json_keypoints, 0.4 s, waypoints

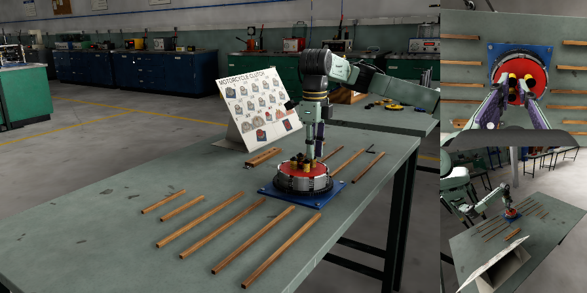R 448 478 115, 0 0 -100, -30 95 0, 18. Base. Camera -206 1265 468, 77 -55 -31, -59 -80 -4
{"arm": {"points": [447.9, 478.0, 235.3, 453.6, 460.3, 115.2, 442.1, 496.5, 115.3]}, "base": [0.0, 0.0, 0.000]}

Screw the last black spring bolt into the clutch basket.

{"arm": {"points": [446.7, 475.6, 235.2, 464.7, 470.5, 115.2, 428.4, 481.7, 115.3]}}
